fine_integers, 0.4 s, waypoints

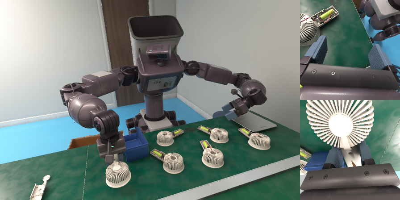R 782 -386 83, 0 1 -100, 9 -100 -1, 38. L 604 265 82, -39 -73 -56, -88 48 -1, 94. Camera 1324 -365 522, -90 23 -36, 27 96 -7
78208,-38582,8286,-31312,-1458,-12,3822,60431,26542,8177,11407,-19217,6129,9400

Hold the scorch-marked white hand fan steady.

74133,-28985,14928,-31007,-4765,-61,0,60450,26545,8097,11412,-19207,6124,9400
